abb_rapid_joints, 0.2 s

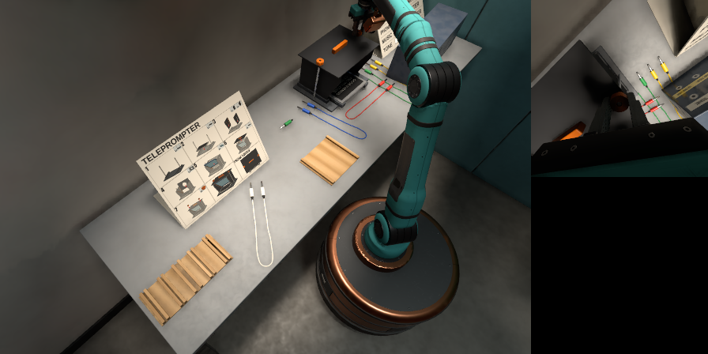R joints 48 15 76 0 89 168, 564 -563 208, 0 0 -100, -58 -81 0, 29. Base. Camera 216 742 1058, 29 -46 -84, -85 -53 0
MoveAbsJ [48.2,15.4,75.6,-0.1,88.6,167.6], vmax, fine, tool0;
g_MoveTo 29.0;
Set_base [0.0,0.0,0.0];

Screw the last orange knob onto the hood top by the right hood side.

MoveAbsJ [48.1,15.4,75.7,0.0,88.5,150.8], vmax, fine, tool0;
g_MoveTo 44.0;
Set_base [0.1,0.1,0.0];
